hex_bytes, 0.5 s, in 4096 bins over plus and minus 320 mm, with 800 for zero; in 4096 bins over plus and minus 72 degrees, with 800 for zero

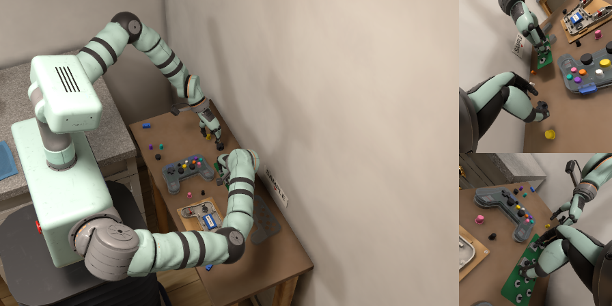R 25 1388 1022, 2 100 1, -43 0 90, 34, tips 12 7 105, 13 69 105, 6 38 52. L -24 1388 1176, 0 100 0, -82 0 57, 22, tips 12 -16 104, 12 -64 105, 6 -36 62. Base. Camera 1452, 2 78 63, 100 -3 0

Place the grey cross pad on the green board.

A5E5B77F38077CE7FAC2F8048167FA8027F28008008008008057FC7FD800800800B91800800800800800800800800800800800800
